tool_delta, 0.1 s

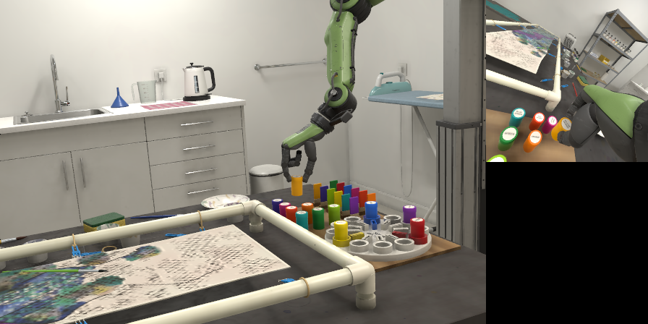R 111 331 1344, -11 99 -7, -99 -12 -6, 13, tips 15 26 124, 15 65 125, 6 44 68, -10 40 60. Base. Camera 450, -2 21 98, 100 7 0

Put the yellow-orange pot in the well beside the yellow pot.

R553485494501502488487t501512497i502488496m500500498r500501498 B500500500
